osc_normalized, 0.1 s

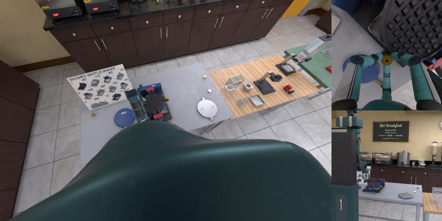R 551 48 133, 0 -14 -99, -95 -30 4, 22, tips 0 -20 152, 18 10 152, -16 9 151. Base. Camera 88 -18 905, 41 -13 -90, -30 -95 0

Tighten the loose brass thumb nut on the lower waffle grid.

[-0.001, -0.003, 0.001, -0.005, 0.002, 0.007, 0.68, 0.000, -0.006, 0.001, 0.000, 0.000, 0.000, 0.000, 0.000, 0.000, 0.000, 0.000, 0.000]
